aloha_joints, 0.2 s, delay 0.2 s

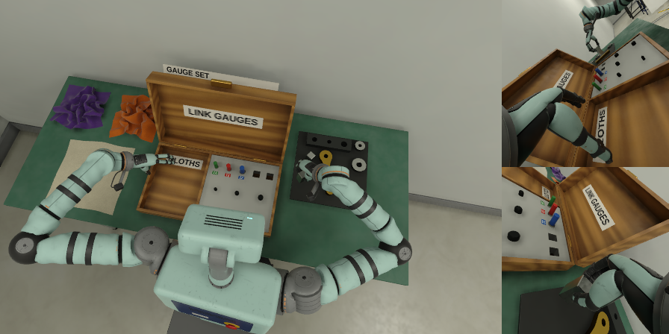R joints 71 74 -29 123 114 -90 46, 482 -171 119, 0 0 -100, 70 71 0, 20, tips 13 23 104, 17 56 105, 3 56 105. L joints 95 133 -83 130 164 -52 -44, 381 329 127, 15 -21 -97, -57 78 -26, 81, tips 13 10 103, 18 -89 104, 3 -90 105. Torso joints 148. Base. Camera 96 -82 1107, 35 9 -93, 25 -97 0
[1.657, 2.325, -1.445, 2.276, 2.863, -0.900, -0.769, 1.00, 0.013, 0.010, 0.103, 0.018, -0.089, 0.104, 0.003, -0.090, 0.105, 1.232, 1.293, -0.514, 2.152, 1.996, -1.572, 0.802, 0.24, 0.013, 0.023, 0.104, 0.017, 0.056, 0.105, 0.003, 0.056, 0.105, 0.148, 0.000, 0.000, 0.000]

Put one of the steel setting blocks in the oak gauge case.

[1.658, 2.326, -1.446, 2.277, 2.865, -0.900, -0.770, 1.00, 0.013, 0.010, 0.103, 0.018, -0.089, 0.104, 0.003, -0.090, 0.105, 1.434, 1.219, -0.707, 2.234, 1.845, -1.685, 1.305, 0.06, 0.014, 0.042, 0.098, 0.017, 0.042, 0.101, 0.003, 0.049, 0.103, 0.148, 0.000, 0.000, 0.000]
